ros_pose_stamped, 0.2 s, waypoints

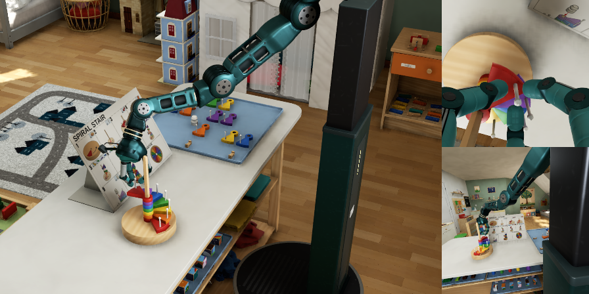R 454 446 159, -1 -2 -100, -10 -100 3, 22, tips 0 -19 153, 16 9 152, -17 10 152. Base. Camera -529 1862 1327, 37 -77 -52, -90 -43 1
pose: {position: {x: 0.4541, y: 0.4464, z: 0.1590}, orientation: {x: 0.999, y: -0.048, z: -0.005, w: 0.013}}
gripper: {position: 0.0217}
thumb: {thumb_x: 0.0000, thumb_y: -0.0187, thumb_z: 0.1526}
index: {index_x: 0.0163, index_y: 0.0094, index_z: 0.1524}
middle: {middle_x: -0.0172, middle_y: 0.0099, middle_z: 0.1524}
base: {forward: 0.0000, left: 0.0000, turn_left: 0.000}

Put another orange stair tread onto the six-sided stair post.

pose: {position: {x: 0.4584, y: 0.4374, z: 0.1790}, orientation: {x: 0.999, y: -0.048, z: -0.004, w: 0.013}}
gripper: {position: 0.0222}
thumb: {thumb_x: 0.0000, thumb_y: -0.0195, thumb_z: 0.1525}
index: {index_x: 0.0166, index_y: 0.0094, index_z: 0.1523}
middle: {middle_x: -0.0172, middle_y: 0.0101, middle_z: 0.1523}
